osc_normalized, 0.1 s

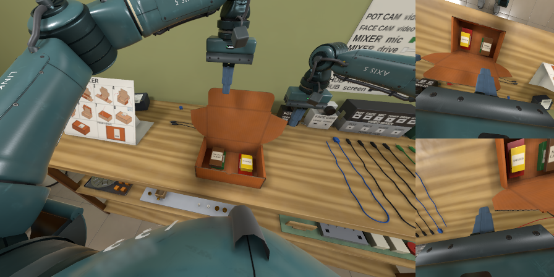R 564 -199 201, 0 -1 -100, -1 100 -1, 0. L 499 48 331, -1 1 -100, -2 100 1, 0. Base. Head 12 44. Camera 108 17 506, 70 15 -70, 21 -98 0

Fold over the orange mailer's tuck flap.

[0.000, 0.000, 0.000, 0.000, 0.000, 0.000, 0.99, 0.128, 0.000, -0.033, 0.000, -0.002, -0.006, 1.00, 0.000, 0.000, 0.000, 0.000, 0.000]
